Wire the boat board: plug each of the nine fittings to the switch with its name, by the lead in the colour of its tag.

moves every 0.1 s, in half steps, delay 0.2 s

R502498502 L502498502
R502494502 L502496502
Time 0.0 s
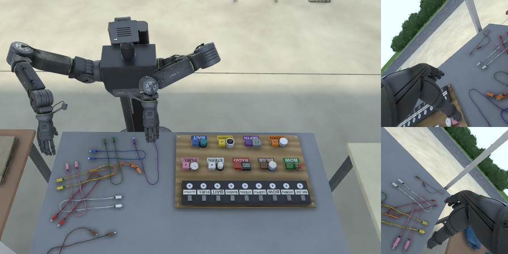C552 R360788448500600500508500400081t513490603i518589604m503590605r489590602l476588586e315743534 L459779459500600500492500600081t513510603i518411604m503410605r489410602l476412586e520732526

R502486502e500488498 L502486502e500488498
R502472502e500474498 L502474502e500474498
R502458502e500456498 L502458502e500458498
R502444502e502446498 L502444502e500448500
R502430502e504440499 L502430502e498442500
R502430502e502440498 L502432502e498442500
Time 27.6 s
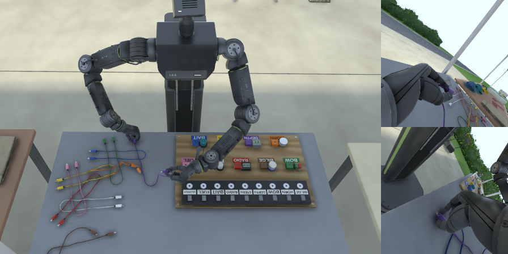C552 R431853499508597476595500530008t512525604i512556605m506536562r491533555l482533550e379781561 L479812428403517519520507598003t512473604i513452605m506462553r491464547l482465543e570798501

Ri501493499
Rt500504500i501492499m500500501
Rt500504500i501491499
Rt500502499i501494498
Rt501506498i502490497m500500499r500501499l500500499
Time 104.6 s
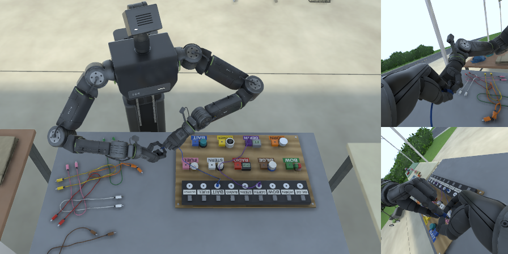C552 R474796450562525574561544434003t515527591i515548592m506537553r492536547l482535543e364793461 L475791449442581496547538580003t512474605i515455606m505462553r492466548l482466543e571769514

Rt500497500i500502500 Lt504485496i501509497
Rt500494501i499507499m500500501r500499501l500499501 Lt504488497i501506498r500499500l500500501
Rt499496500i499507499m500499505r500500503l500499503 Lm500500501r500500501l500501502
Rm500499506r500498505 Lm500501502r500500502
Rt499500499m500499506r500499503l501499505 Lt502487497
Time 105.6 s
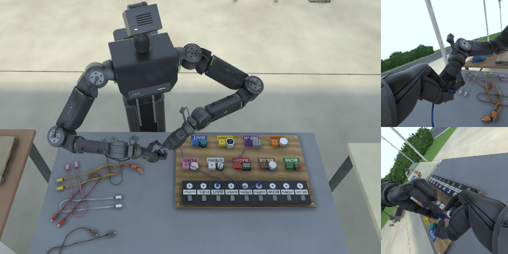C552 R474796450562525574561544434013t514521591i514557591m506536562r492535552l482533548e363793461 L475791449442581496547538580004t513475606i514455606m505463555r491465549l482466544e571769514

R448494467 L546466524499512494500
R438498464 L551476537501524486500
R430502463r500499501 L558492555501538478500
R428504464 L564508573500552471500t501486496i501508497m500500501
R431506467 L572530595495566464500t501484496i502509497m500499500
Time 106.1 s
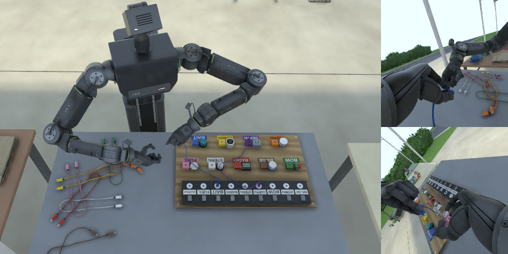C552 R466795444562525574561544434013t514521591i514557591m506536562r492534555l482533550e359790462 L482787452444583499552536577004t513475606i514455606m505463555r491465549l482466544e575762519

R436506474e466474515 L579552613490578459500t501483495i502510496m500499499r500500499
R451506481 L578576625487584456500i502511496r500499498l500499499
R465504491 L578596627483588456500t502482494i501513495m500500498
R480504496 L570616623480588459500t503481494i502513495
L562632613477586463500l501500499e500506537
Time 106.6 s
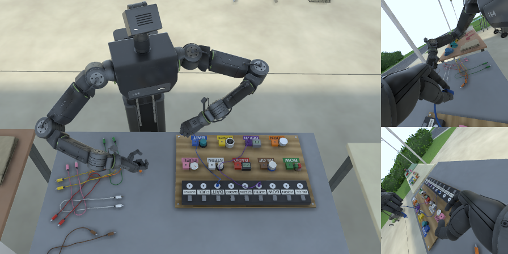C552 R453797438562525574561544434013t514521591i514557591m506536562r492534555l482533550e351785465 L496794470469594513586522547003t512475606i514456606m505462555r491465549l481466544e578758530

L549642596480580469500r500500499
L537644575483568474500t502482495i501516494
L524626552488550481500
R500498502 L511600533492532488500
L502566519495518493500
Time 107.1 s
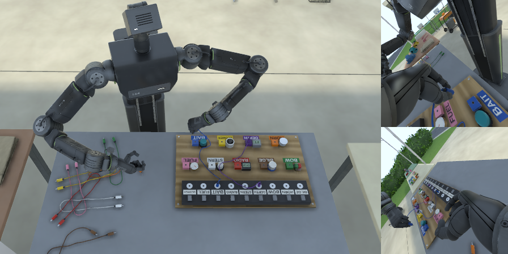C552 R451797437562525574561544434013t514521591i514557591m506536562r492534555l482533550e350784466 L509819490499600508600502493002t512473605i516454607m505463553r491464547l482465543e578760538

L500540510
L499520506
Lt503485496i502512496
Lt502488497i501509497r500500501l500500501
Lm500500502
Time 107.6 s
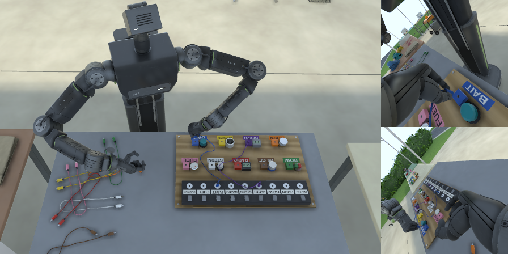C552 R451797437562525574561544434013t514521591i514557591m506536562r492534555l482533550e350784466 L510833494505600504598496478003t511474606i514455606m505463553r491464547l482465543e577765536

Lr500501502l500501502
hold
hold
R500500502498498500500
R501506504494494499500
R505512507486486497500e508500489
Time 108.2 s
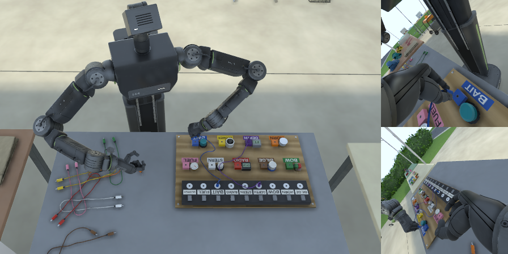C552 R451797437562525574561544434013t514521591i514557591m506536562r492534555l482533550e350784466 L510834494505600504598496478003t511474606i514455606m505463555r492465549l482466545e577765536

R508522512478476495500e512498484
R509530516470468496500e517496477
R510538519462458494500e522498472
R512546521455448491500e528496465
R510554522448438487500e533494460
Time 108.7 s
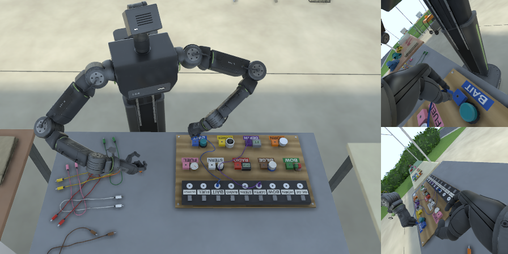C552 R452800438556530577567538436013t514521591i514557591m506536562r492534555l482533550e352784464 L510833494505600504598496478003t511474606i514455606m505463555r492465549l482466545e577765536

R508562522442430484500e538490455
R502566521437424479500e541484451
R496570518434416476500e544478448
R490572510432410471500e544472446
R484574501431406467500e549466443
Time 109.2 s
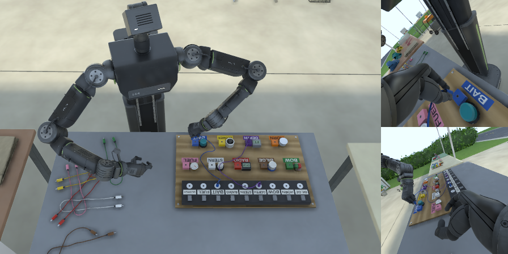C552 R453812442525556579592511463013t514521591i514557591m506536562r492534555l482533550e358783456 L510833494505600504598496478003t511474606i514455606m505463555r492465549l482466545e577765536

R473574490432402463500e548460445
R465568480434400462500e548454447
R456562468437398460500e548448449
R450554457441398459500e545444452 L498500502
R444544445447400460500e544438454
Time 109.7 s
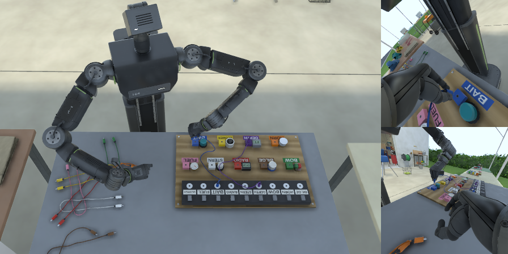C552 R449828441498584553595485527013t514521591i514557591m506536562r492534555l482533550e367776446 L510833494505600504598496478003t511474606i514455606m505463555r492465549l482466545e577765536

R439534438453404461500e541436460
R435522431458410465500e538438465
R433510429464414468500e535436471
R435500429467422471500e532438474
R439492432473430474500e527442479
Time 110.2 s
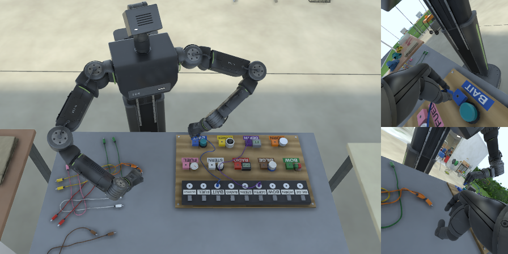C552 R438837430500598519552484584013t514521591i514557591m506536562r492534555l482533550e375765438 L510834494505600504598496478003t511474606i514455606m505463555r492465549l482466545e577765536

R446486438478438477500e524446485
R452482445481448482500e519456488
R460482457486458487500e516464491
R468484467490468490500e514474493
R478490479493480494500e511484494
